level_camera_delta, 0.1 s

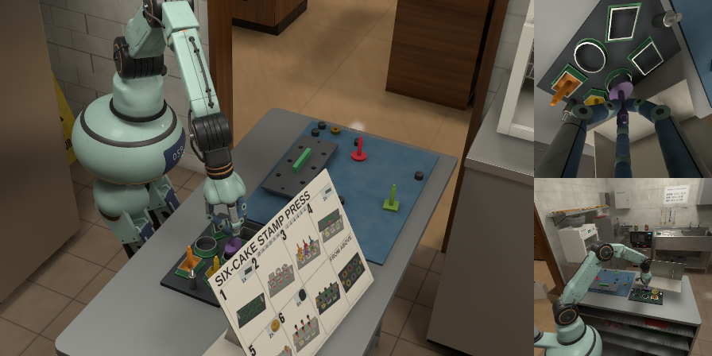R -60 1101 1240, 17 98 -13, 97 -18 -13, 6, tips 0 -11 146, 9 5 147, -11 6 146. Base. Camera 1211, 1 61 79, 100 -2 0

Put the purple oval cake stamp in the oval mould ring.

R500503500500500501494t500512494i484491490m515490491
